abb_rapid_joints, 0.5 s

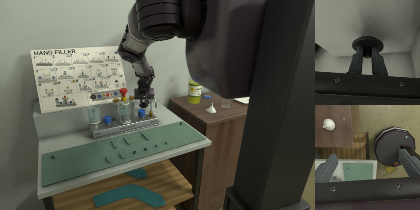R joints 152 58 -146 115 -79 26 -151, 420 -333 362, -1 1 -100, -96 -26 1, 110. L joints 71 5 -118 32 -25 -5 -62, 741 98 53, 58 -10 -81, 18 98 1, 14. Torso joints 841. Camera -404 382 531, 88 -28 -39, -31 -95 1
T_ROB_R: MoveAbsJ [152.1,58.1,-146.4,115.2,-78.7,26.0,-150.8], vmax, fine, tool0;
T_ROB_R: g_MoveTo 110.0;
T_ROB_L: MoveAbsJ [70.5,4.5,-117.6,31.9,-25.4,-4.5,-62.5], vmax, fine, tool0;
T_ROB_L: g_MoveTo 14.4;
Set_torso [840.8];

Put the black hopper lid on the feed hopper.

T_ROB_R: MoveAbsJ [152.2,58.1,-146.5,115.2,-78.7,25.9,-150.9], vmax, fine, tool0;
T_ROB_L: MoveAbsJ [85.0,23.0,-110.1,64.2,-37.6,-14.8,-59.0], vmax, fine, tool0;
T_ROB_L: g_MoveTo 4.5;
